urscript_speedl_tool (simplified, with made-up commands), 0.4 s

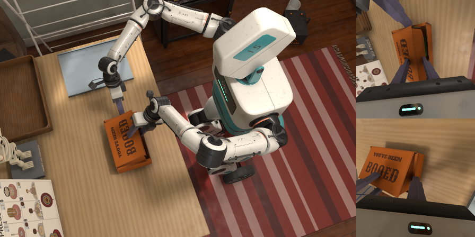R -198 1508 594, 13 90 -42, -29 44 85, 0. L -129 1468 484, -41 90 -14, 85 43 29, 47. Base. Camera 1588, 3 93 35, 100 -4 0

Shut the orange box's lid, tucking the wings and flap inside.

right: speedl(in_tool([0.000, 0.000, 0.000, 0.00, 0.00, 0.00]), a=5)
right: rq_move(255)
left: speedl(in_tool([0.001, 0.092, 0.010, 0.01, 0.00, 0.00]), a=5)
left: rq_move(160)
set_base([0.000, 0.000, 0.000])
